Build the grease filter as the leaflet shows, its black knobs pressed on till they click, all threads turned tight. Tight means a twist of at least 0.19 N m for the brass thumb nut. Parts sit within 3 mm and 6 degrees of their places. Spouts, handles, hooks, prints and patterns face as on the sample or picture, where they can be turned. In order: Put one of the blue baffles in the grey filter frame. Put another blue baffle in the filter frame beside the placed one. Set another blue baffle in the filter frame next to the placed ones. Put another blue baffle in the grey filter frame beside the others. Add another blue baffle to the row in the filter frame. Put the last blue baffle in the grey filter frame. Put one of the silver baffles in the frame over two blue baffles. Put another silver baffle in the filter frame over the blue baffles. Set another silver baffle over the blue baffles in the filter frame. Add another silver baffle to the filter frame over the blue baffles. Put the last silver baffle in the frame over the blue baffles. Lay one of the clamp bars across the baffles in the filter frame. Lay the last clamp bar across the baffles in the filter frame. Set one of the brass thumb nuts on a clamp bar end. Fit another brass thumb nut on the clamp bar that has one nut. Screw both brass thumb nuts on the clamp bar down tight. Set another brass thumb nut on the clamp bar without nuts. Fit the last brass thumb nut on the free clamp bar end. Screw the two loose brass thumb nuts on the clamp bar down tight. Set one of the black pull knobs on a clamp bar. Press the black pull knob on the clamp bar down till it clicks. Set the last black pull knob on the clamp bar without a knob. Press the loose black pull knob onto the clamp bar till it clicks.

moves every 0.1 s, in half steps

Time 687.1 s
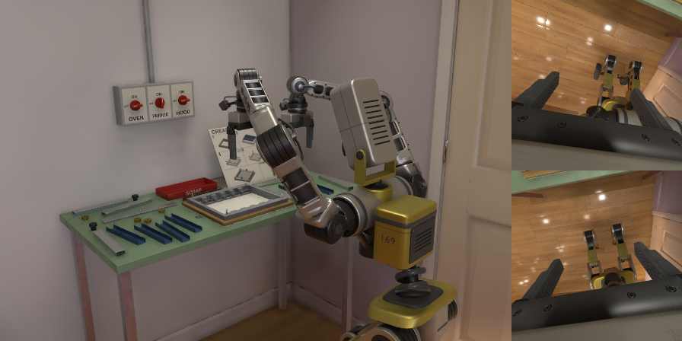C516 R530592643500600500574500568110e599557653 L490582591500600500574500568110e508561530

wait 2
L501500504502500500500
L503502508504500497500
L506504513507502495500
L509506519509502495500
L511508525513502494500e503500495
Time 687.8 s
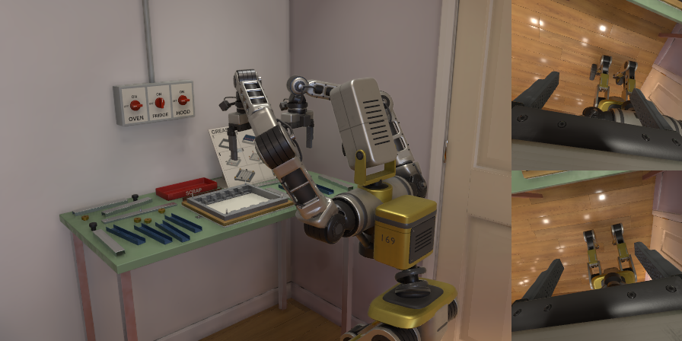C516 R530592643500600500574500568110e599557653 L491582593503600505574495567110e507562530

L516508530517502492500e505498495
L519506534519500489500e503500495
L521504539520500487500e499502496
L524502545524500485500e497504494
L527500549528498482500e497504492
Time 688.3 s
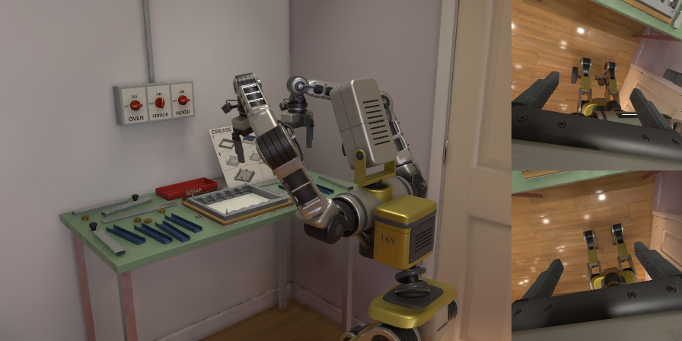C516 R530592643500600500574500568110e599557653 L496584603513597522573476564110e507562528

L529496553530496480500e499504492
L532492556531496478500e499504492
L532486558533494475500e499506490
L532480558534490471500e498506488
L530472558536486469500e498506488
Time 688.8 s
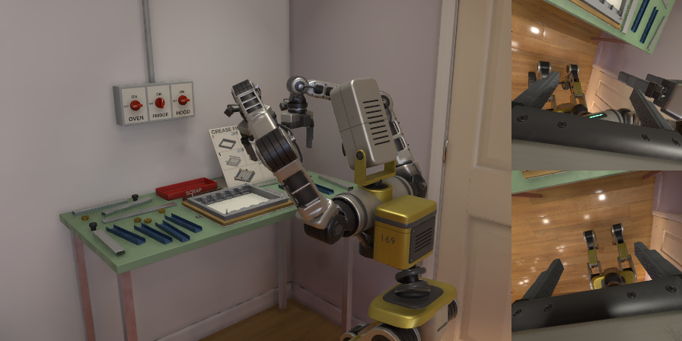C516 R530592643500600500574500568110e599557653 L503582616528584547563447557110e507563526

L528464559538484465500e498508488
L522458560537482463500e498508488
L512452557537478459500e498508488
L501448552537472457500e498508486
L488446548536468453500e498508484
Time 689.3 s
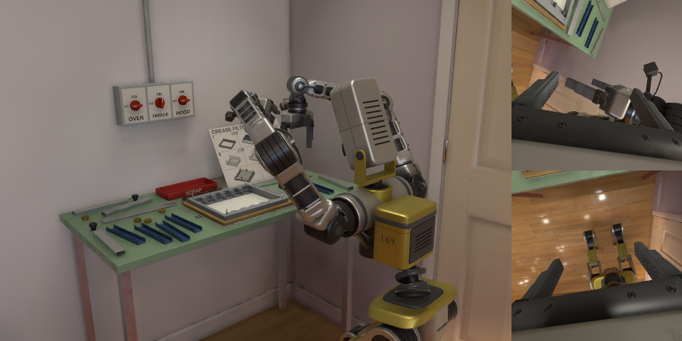C516 R530592643500600500574500568110e599557653 L509570633540546579525411539110e507565524

L474446544533464449500e496508486
L457450538531460447500e496510488
L442456530529456446500e498510486
L424466520524452442500e498510486
L411482512520450441500e496508488
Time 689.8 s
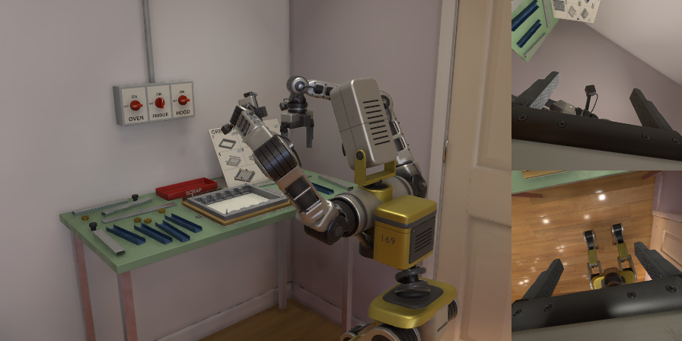C516 R530592643500600500574500568110e599557653 L496558642518506598468406512110e506567520

L397500502516446439500e496510488
L388518489514442438500e496510488
L379528474511440436500e496510488
L372538461510436436500e497508490
L367536443511432436500e495508493
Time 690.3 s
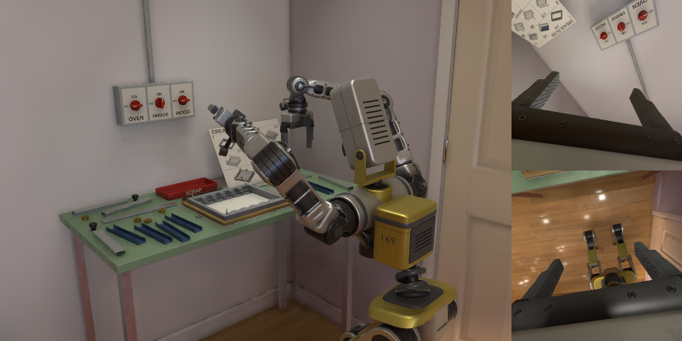C516 R530592643500600500574500568110e599557653 L466562638466498594426439471110e505569517

L369538427515430435500e495508495
L375538412520428437500e495506497
L385542398522426440500e494506497
L400550388522426442500e494506497
L419558380521424445500e494506499
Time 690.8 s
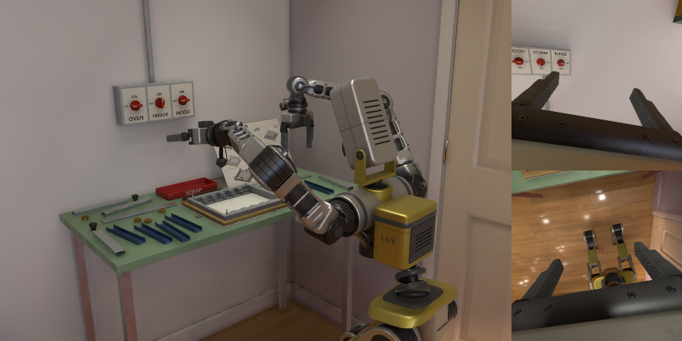C516 R530592643500600500574500568110e599557653 L435574614419519556442490419110e503572516

L441562375521424449500e496504499
L463566374520422451500e496504499
L481566373518422453500e494504501
L499568375518422453500e494506501
L518570380526416454500e492506501
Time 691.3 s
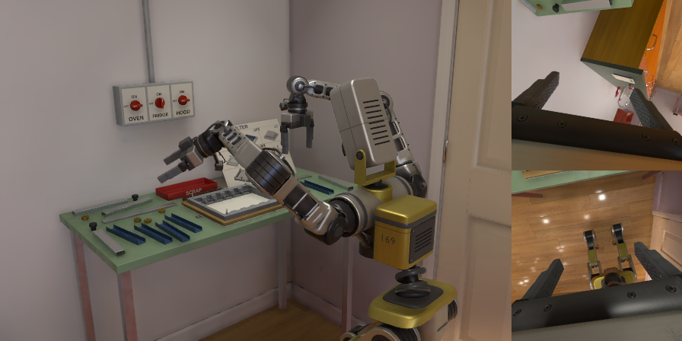C516 R530592643500600500574500568110e599557653 L427592581415553501511519402110e502574515

L531568403535414457500e490506503
L532562435542420464500e489504506
L526554466547428471500e491504505
L522546485545434478500e491502505
L520538495544438482500e491504505
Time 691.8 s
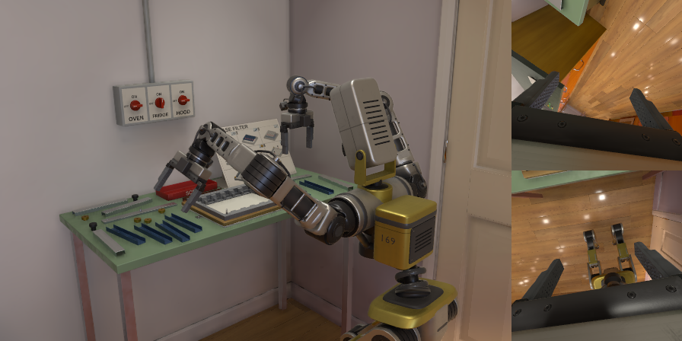C516 R530592643500600500574500568110e599557653 L434608566446581479576536445110e499575515

L516534500540440484500e491504505
L517532504536442485500e493504505
L517528506534444485500
L517524506530444486500
L517522506526446484500
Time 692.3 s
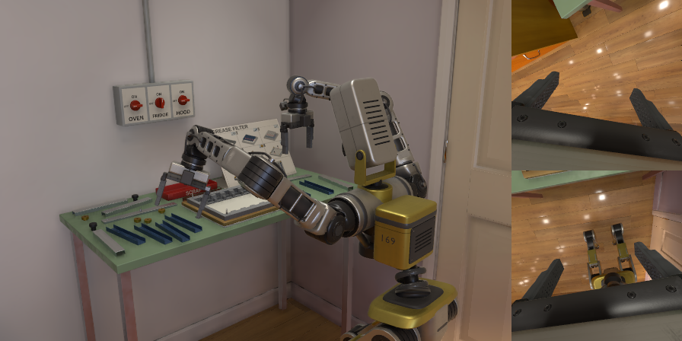C516 R530592643500600500574500568110e599557653 L439616566468594485594533504110e497577516

L515520508522448485500
L513516508520452487500
L513514506518454487500
L513512506516458488500
L511510507513462488500
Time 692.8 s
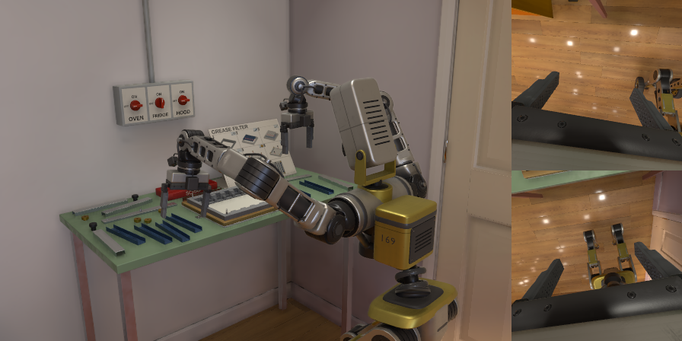C516 R530592643500600500574500568110e599557653 L443620568486599492585516550110e495578517

L511508507511466488500
L509506505509468489500
L509506505509472491500
L507504505507476491500
L506504503505480493500
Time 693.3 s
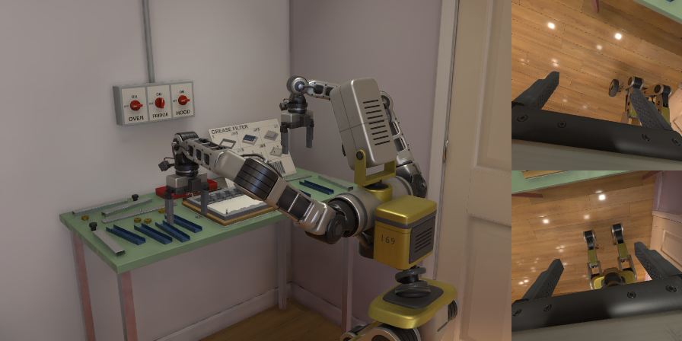C516 R530592643500600500574500568110e599557653 L445622570496600498569504572110e494578518

L505502503503484494500
L503502504501488496500
L502500502502492498500
hold
hold
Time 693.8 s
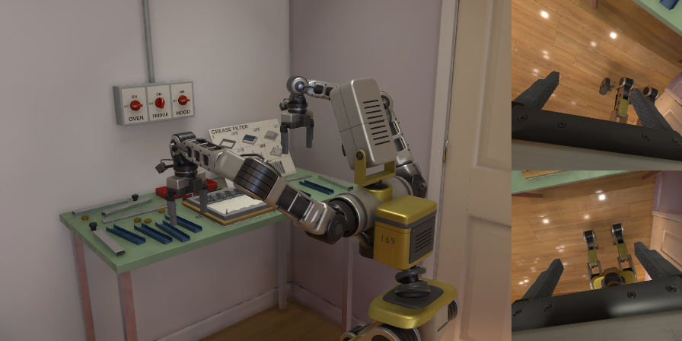C516 R530592643500600500574500568110e599557653 L446622570500600500561500579110e494578518

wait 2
L500502500
R500502500e503492504 Le495498497
Re505486505 Le495494495
Re505480505 Le495488495
Re505476507 L500502500e495486495
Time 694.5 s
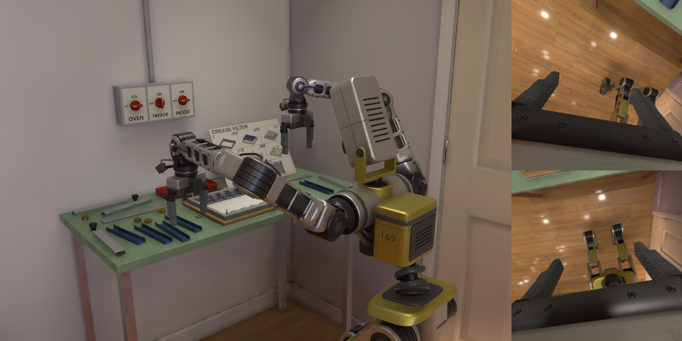C516 R530592643500600500574500568110e599554654 L446622570500600500562500579110e494577517

Re505472509 Le495482493
Re505468509 Le493480493
Re505464509 L500502500e493478493
Re503462510 Le493476493
Re503462510 Le493476493
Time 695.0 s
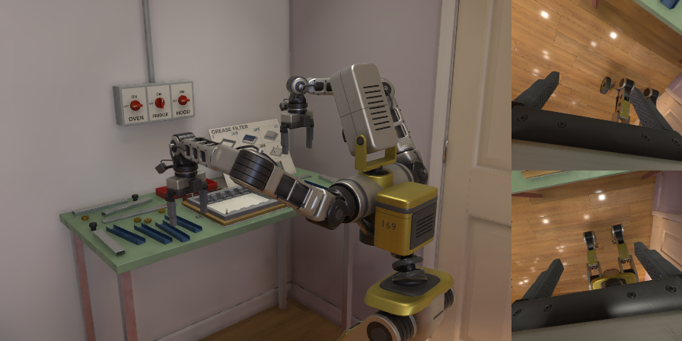C516 R530592643500600500574500568110e601545656 L446623570500600500562500579110e492571515

Re501462510 Le493476493
Re499462510 Le491474495
Re499462510 Le491474495
Re499462508 Le491474495
Re497462508 L500500500e492474497
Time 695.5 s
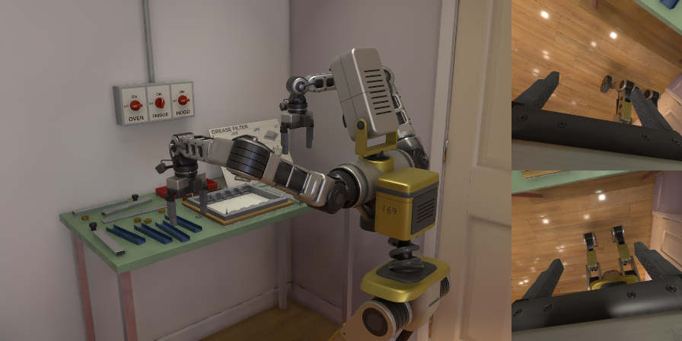C516 R530592643500600500574500568110e601535659 L446623570500600500562500579110e490565513

Re497464506 Le492474497
Re497468506 Le494476499
Re497474505 L500500500e494480499
R500498500e497478505 Le496486499
Re498484502 L500498500e496488499
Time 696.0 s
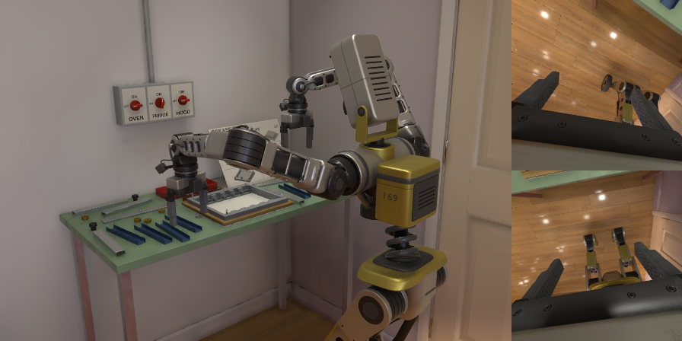C516 R530592643500600500574500568110e600527660 L446623570500600500562500579110e488559513

Le498492500
hold
hold
hold
hold
L499498496
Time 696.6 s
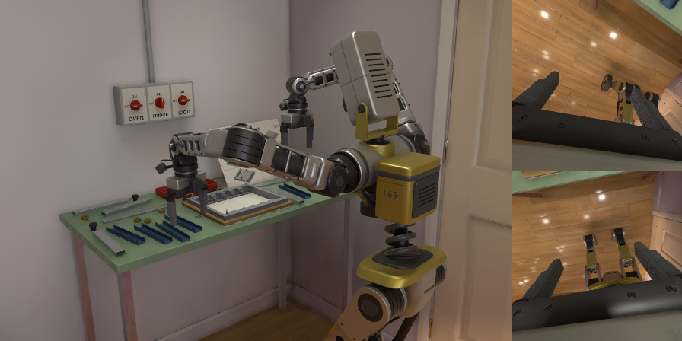C516 R530592643500600500574500568110e599526661 L446623570500600500562500579110e488558513

L497498492500498500500
L496500488502496500500
L496500482502494500500
L495500478502492500500e504518481
L493502477504492499500e503526477
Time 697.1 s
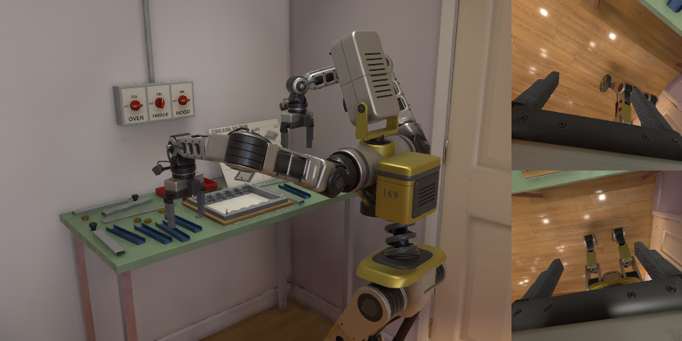C516 R530592643500600500574500568110e599526661 L445622566500600502558499582110e489560510

L493504477504492497500e505528477
L495506475504492497500e505530479
L495510476504490497500e503534479
L495512480506492497500e503536479
L498514484505494495500e500540484
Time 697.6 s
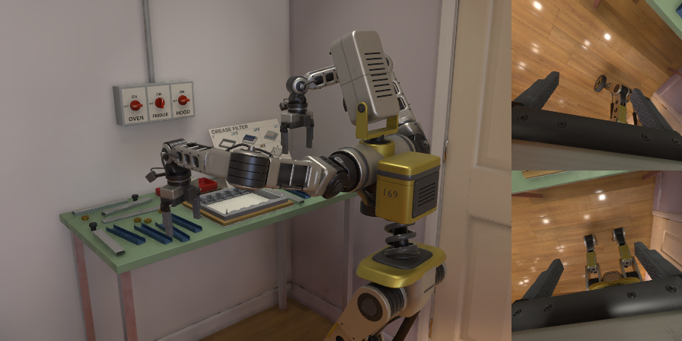C516 R530592643500600500574500568110e599526661 L443625560502600507551493586110e490569504

L498516488503496495500e496544488
L499518496503496495500e493548493
L499518504503498495500e488548500
L499516510503500494500e486544504
L498514516501502496500e481542511
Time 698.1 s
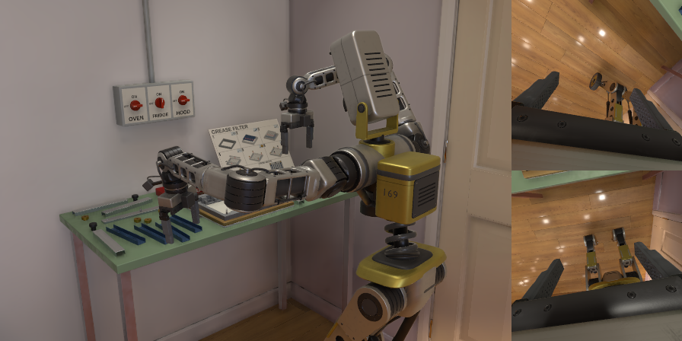C516 R530592643500600500574500568110e599526661 L443629561507599510549488586110e488580502

L499510520500504498500e480536515
L498506527500506498500e478530519
L496502529500506498500e479526523
L496498531498506500500e477522525
L494492531496508503500e477518527
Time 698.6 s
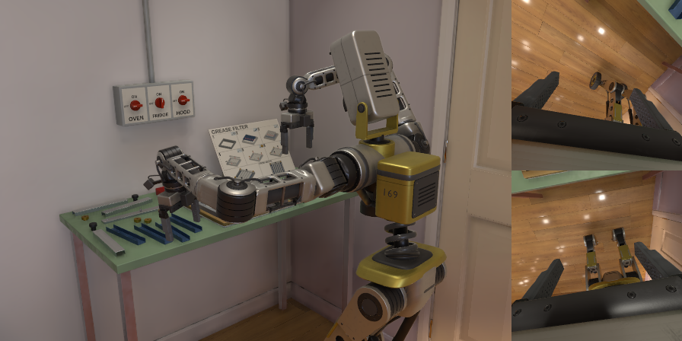C516 R530592643500600500574500568110e599526661 L442630568508599508554488584110e483588508

Re498498500 L494488529495508505500e480510529
Re500502500 L494486529495508505500e481502527
L494482527495506507500e479500527
L493480523495506507500e481498525
Re500500500 L493482519495506505500e487494522
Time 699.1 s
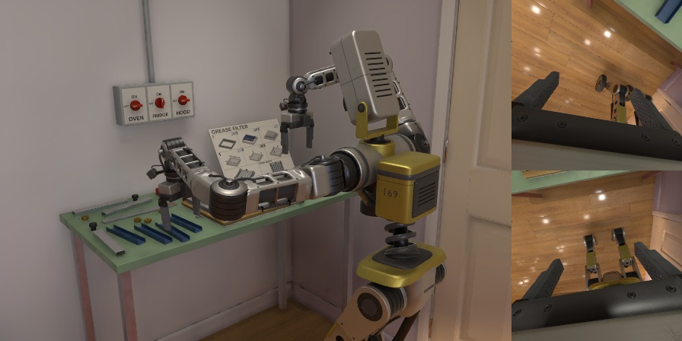C516 R530592643500600500574500568110e599526661 L440626575504600503559495580110e478590515

L494482517497504505500e489492522
L494484515497504506500e492494517
L497488510497502505500e494496513
L499490506498502502500e497494510
L498494502498500502500e499494504
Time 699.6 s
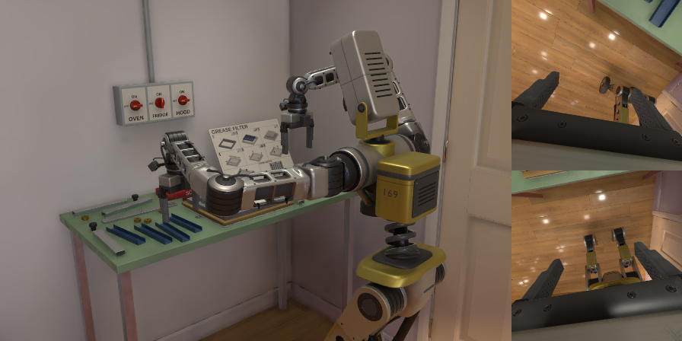C516 R530592643500600500574500568110e599526661 L439623578500600500561500579110e476588519

hold
hold
hold
B503500504
B512500514
B524501529
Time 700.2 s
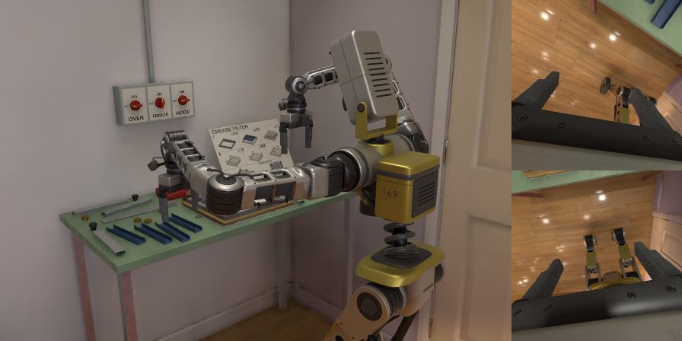C516 R529592643500600500573500568110e597526662 L439622577500600500561500579110e475588518

L496502501 B537501544
R496502501 B548502556
L498502498 B556503565
B560504571
R498500498 B562504574
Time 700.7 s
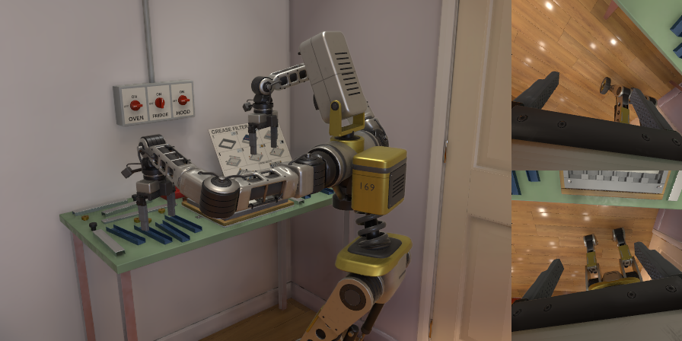C516 R502592646500600500559500581110e561526679 L425622564500600500544500590110e472588512

B560504573
B556504567
B549503558
B539502547
B527501534
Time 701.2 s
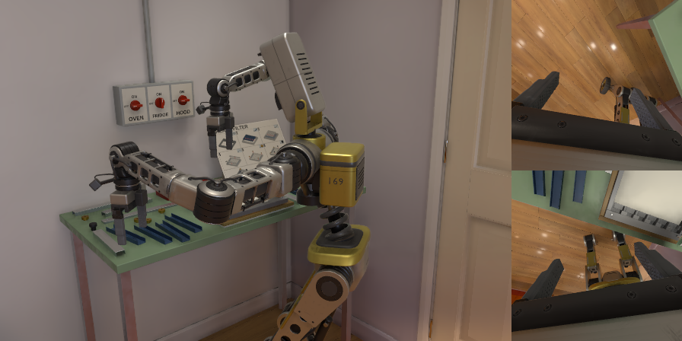C516 R464592641500600500536500593110e518526687 L411623542500600500520500598110e471588505

L502498502 B515501518
B504500502
R502498502 B499500487
B499500472
R501500504 L499500504500502500500 B500500458
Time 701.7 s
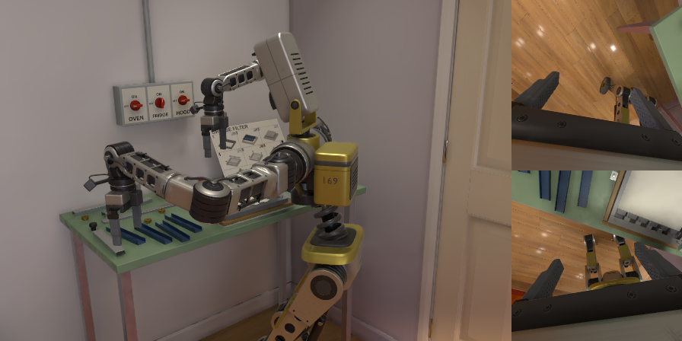C516 R461592643500600500536500593110e516526689 L408622544500600500520500598110e467588507

B501500447
B501500438
L500498502 B500500430
B500500426
B500500425
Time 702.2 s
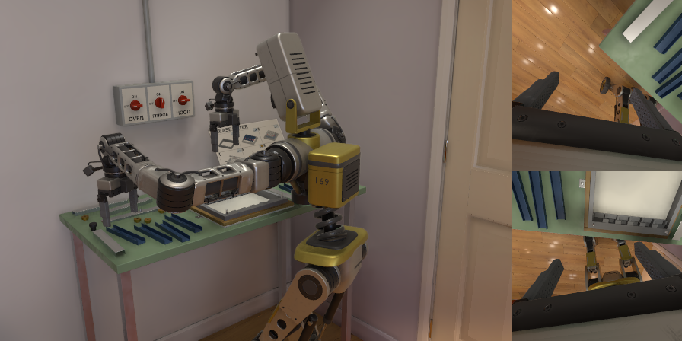C516 R470592661500600500557500582110e534526693 L395622578500600500543500590110e443588528

B500500427
R500500500 B500500432
B500500440
B500500450
B500500462
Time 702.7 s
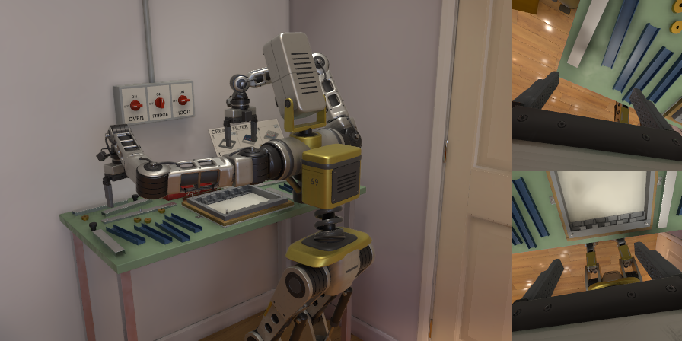C516 R483592677500600500575500566110e552526693 L390622613500600500563500577110e425588554

L500500498 B500500475
R498500498 L499500496
hold
hold
hold
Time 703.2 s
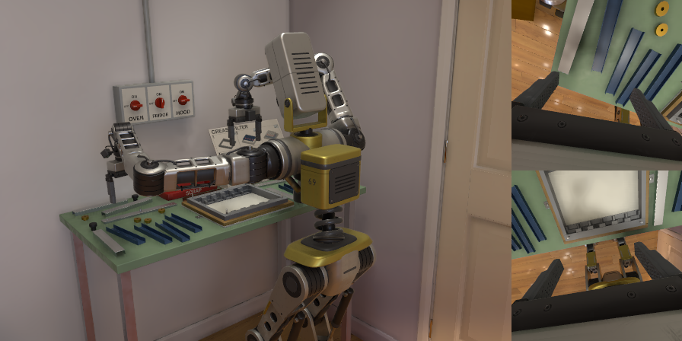C516 R485592679500600500578500563110e555526692 L390622619500600500567500574110e423588558

L500500500
hold
hold
R521520517500502500460 L501534504500500500460
R543542537500502500460e536512540 L501568508500500500460
R557558551500504500460e546522558 L501592510500502500460
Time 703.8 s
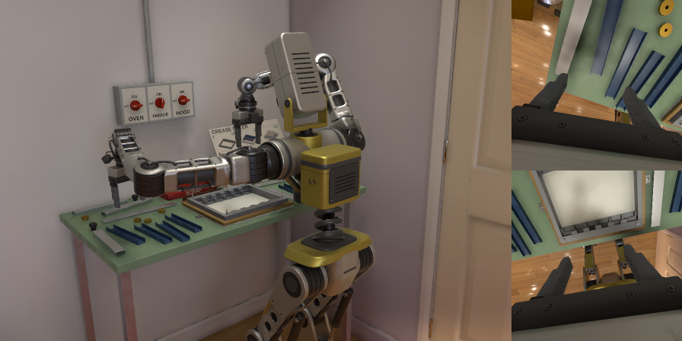C516 R489596683500600500578500562070e559527696 L390629620500600500567500574071e423589558

R560562554500504500500e550522554 L499596510500502500485
R562564554500504500500e554528553 L499588508
R564564554500504500500e556538557 L499570506
R564564556500504500500e556540553 L501540504
R564564556500504500500e558548553
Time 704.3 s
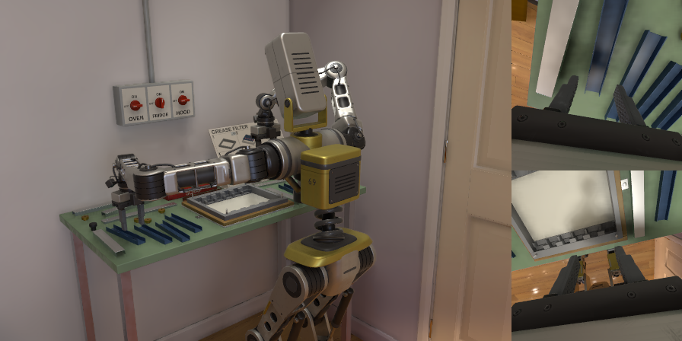C516 R504611696500600500580500560055e573535711 L390649622500600500568500574056e423592558

R564564554500504500500e562560554
R566564556500504498500e566578558
R564562556500504498500e570590553
R562564556502504500500e575598544
R564564556502504500500e574592528 L500500500
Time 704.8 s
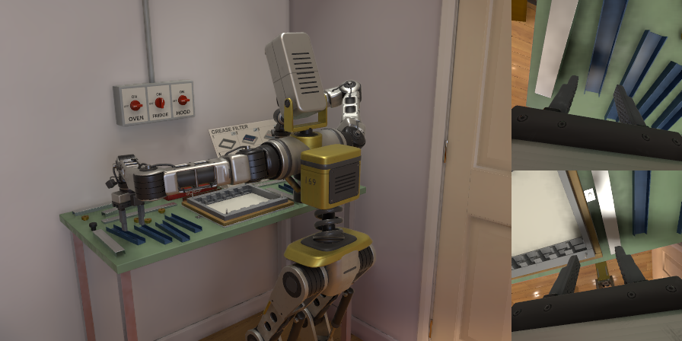C516 R523630712500600500583501556055e592557725 L390649622500600500568500574056e423592558

R564564556500504500500e574584512
R562564554500504500500e571582502
R562562552502504500500e566574493
R555554547502504500500
R541544537
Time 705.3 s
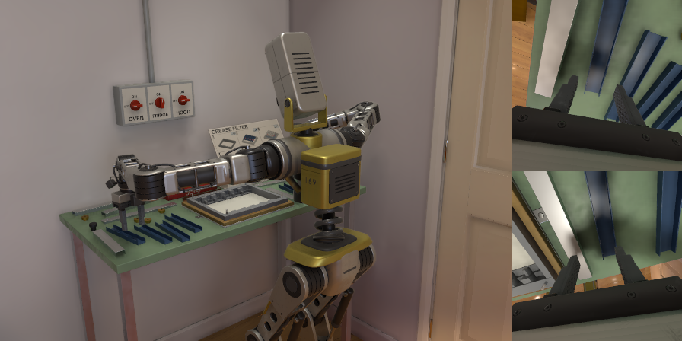C516 R539647726499600500585501553055e610576725 L390649622500600500568500574056e423592558

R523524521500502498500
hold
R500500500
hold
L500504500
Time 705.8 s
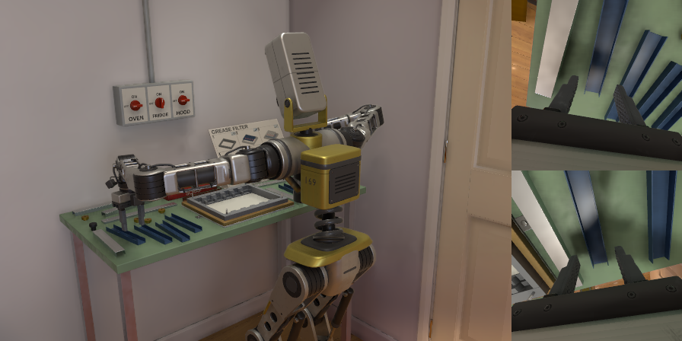C516 R542650729500600500585500552055e612578724 L390649622500600500568500574056e423592558

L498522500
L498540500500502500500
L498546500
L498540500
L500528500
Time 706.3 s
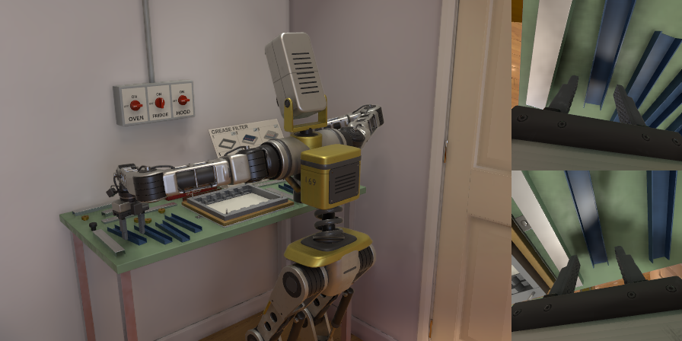C516 R542650729500600500585500552055e612578724 L390657622500600500568500573056e423594559

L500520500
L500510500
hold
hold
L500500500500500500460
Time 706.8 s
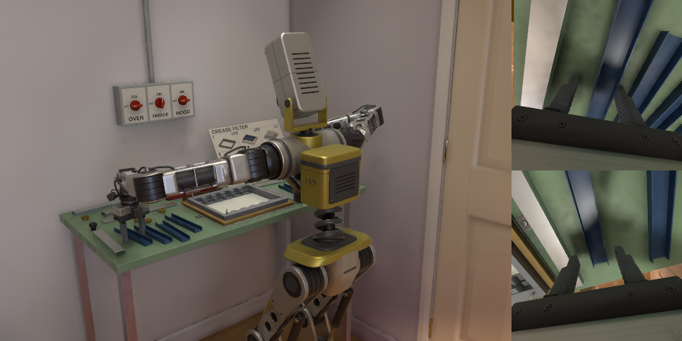C516 R542650729500600500585500552055e612578724 L390661622500600500568500573056e423594559

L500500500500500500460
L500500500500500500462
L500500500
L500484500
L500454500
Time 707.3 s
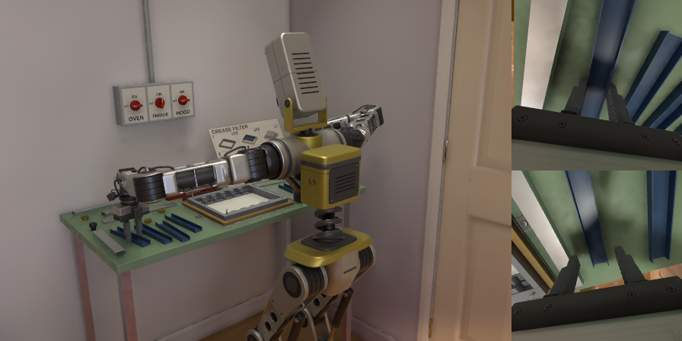C516 R542650729500600500585500552055e612578724 L390660622500600500568500573030e423594559

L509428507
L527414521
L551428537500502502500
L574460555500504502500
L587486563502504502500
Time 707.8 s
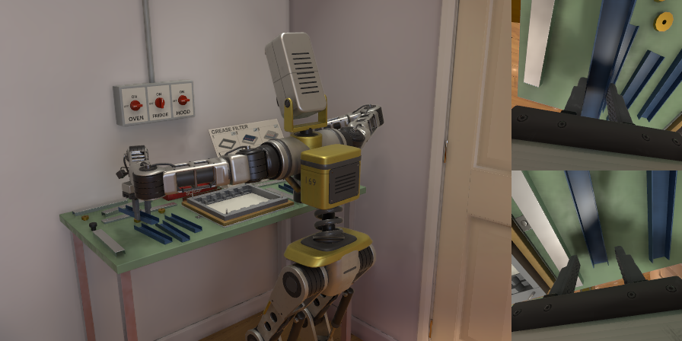C516 R542650729500600500585500552055e612578724 L400643630499600500569501572030e422592561

L590496567502504500500e484500543
L592500566502504500500e483496551
L592500566502504502500e483502557
L592500566502506502500
L590500567
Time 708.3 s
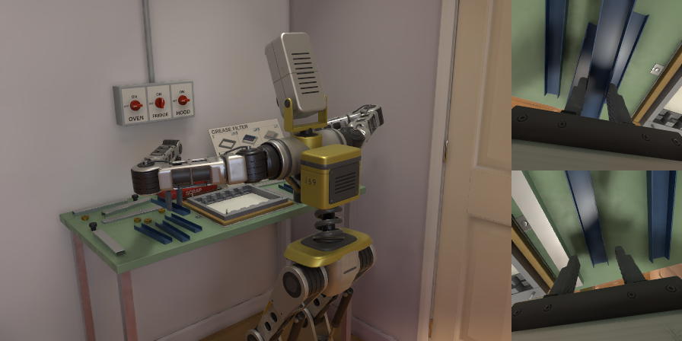C516 R542650729500600500585500552055e612578724 L424642647497600502572501569030e418593575

L590500569502504500500
L592500568502504502500
L592500566502506502500
L592500566e507498600
L590498567504504499500
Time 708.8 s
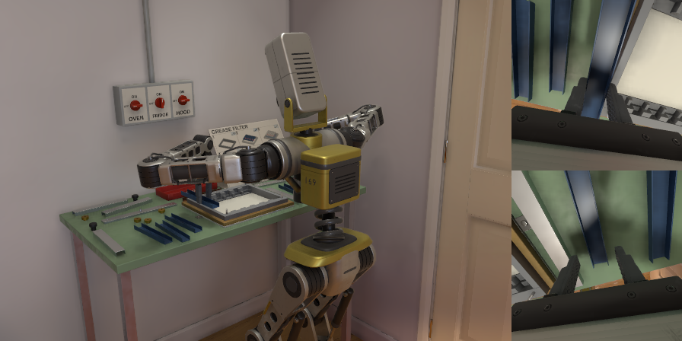C516 R542650729500600500585500552055e612578724 L448643665496600503575501567030e417594600

L590498567504504501500
L592500566502504502500
L592500566502504502500
L590504567504506501500
L589510565
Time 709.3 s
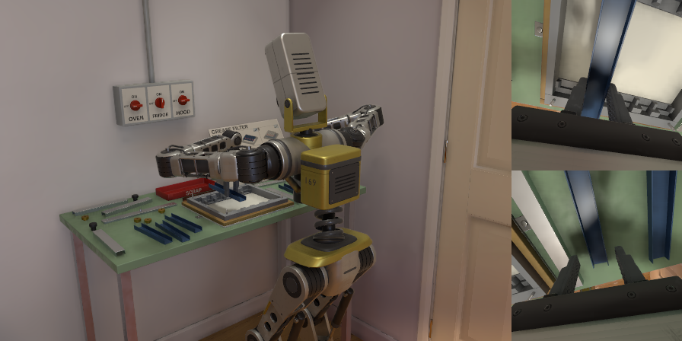C516 R542650729500600500585500552055e612578724 L472643683495600506577500564030e426595627

L582518557502504500500
L567524549502504502500e551506562
L543522535e536502540
L518512516
hold
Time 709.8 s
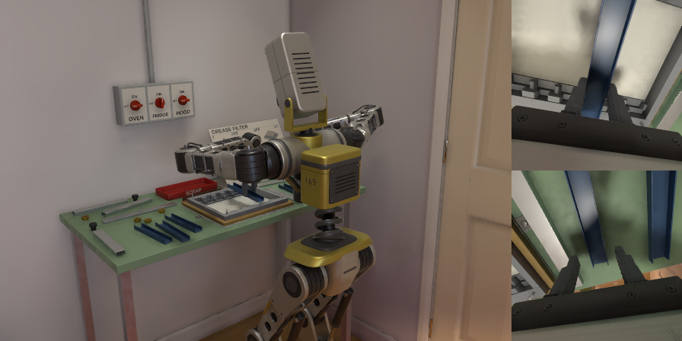C516 R542650729500600500585500552055e612578724 L487648694494600506579501562030e437597642

hold
hold
R498520500 L491502511500502500500
R498538500 L481506523
R498544500e495524507 L479508527500502500500
